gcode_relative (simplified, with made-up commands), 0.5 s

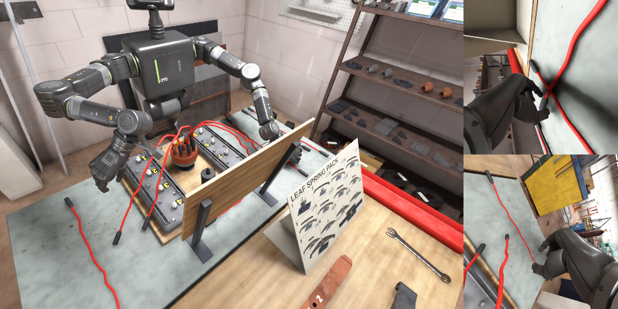R 492 -457 212, -32 -12 -94, 35 -94 0, 17, tips 15 24 124, 15 69 125, 6 43 74, -10 40 66, -21 39 60. L 676 290 15, -6 67 -74, -99 3 10, 17, tips 16 -25 124, 15 -69 125, 6 -44 74, -10 -41 66, -21 -40 59. Base. Camera 1047 -483 764, -53 50 -68, 66 75 5

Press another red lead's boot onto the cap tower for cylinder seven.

T1 G91 G1 X0.0 Y0.0 Z0.0 A0.0 B0.0 C0.0 S16.7
T2 G91 G1 X0.5 Y-0.3 Z0.3 A0.0 B0.0 C0.0 S6.4
T2 M100 (thumb) 0.8 -10.7 -2.0
T2 M100 (index) 1.1 10.6 -2.0
T2 M100 (little) 0.7 0.0 -1.4
